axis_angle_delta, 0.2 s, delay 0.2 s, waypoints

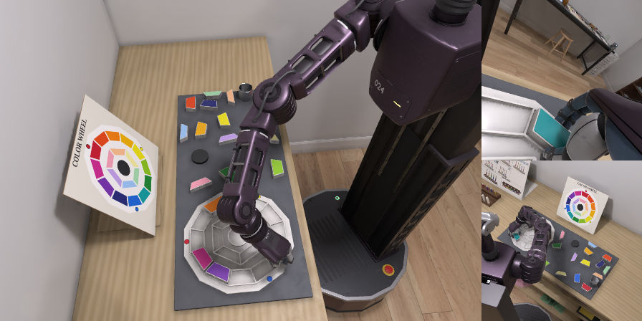R 457 129 35, 0 0 -100, -64 77 0, 27, tips 13 19 104, 20 59 105, 5 59 105, -8 36 47, -18 35 43. Base. Camera 661 407 893, -23 -54 -81, -91 41 -2

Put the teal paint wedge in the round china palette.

position: 0.0 0.0 0.6; rotation: 0.31 0.81 0.49 0.2; gripper: 4.1; thumb: 0.0 -0.9 0.0; index: 0.0 1.0 0.0; middle: 0.0 0.9 0.0; ring: 0.0 -0.1 0.1; little: 0.0 -0.1 0.1
base: 0.0 0.0 0.0
